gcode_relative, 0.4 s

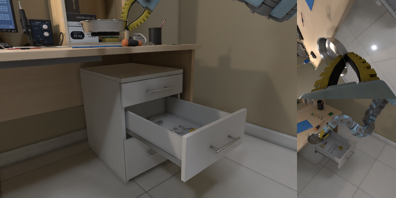R 131 611 495, 0 63 -78, 0 -78 -63, 2. Base. Camera -535 631 446, 95 -13 -28, -14 -99 -2

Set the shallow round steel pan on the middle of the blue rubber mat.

G91 G1 X85.5 Y29.5 Z13.1 A-0.1 B0.2 C-8.5 S0.0
